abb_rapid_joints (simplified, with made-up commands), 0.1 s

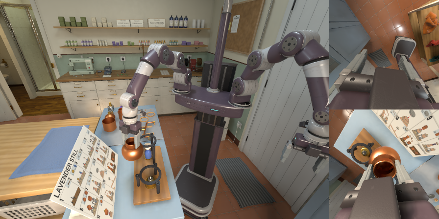R joints 5 43 17 76 1 38 -12, 559 -226 1084, 10 0 -99, 11 -99 1, 61. L joints 45 20 27 97 0 36 -45, 332 457 1115, 0 0 -100, 0 -100 0, 94. Torso joints 885. Base. Camera 966 200 1585, -76 -44 -48, -50 86 1
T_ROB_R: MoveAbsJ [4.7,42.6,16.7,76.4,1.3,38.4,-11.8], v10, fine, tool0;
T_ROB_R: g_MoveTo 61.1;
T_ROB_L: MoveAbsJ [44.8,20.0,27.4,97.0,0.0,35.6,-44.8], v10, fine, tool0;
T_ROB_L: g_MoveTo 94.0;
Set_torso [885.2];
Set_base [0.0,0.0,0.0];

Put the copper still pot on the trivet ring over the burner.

T_ROB_R: MoveAbsJ [0.7,44.7,16.5,74.4,1.5,38.3,-10.2], v300, fine, tool0;
T_ROB_R: g_MoveTo 50.9;
T_ROB_L: MoveAbsJ [44.8,20.0,27.4,97.1,0.0,35.6,-44.8], v10, fine, tool0;
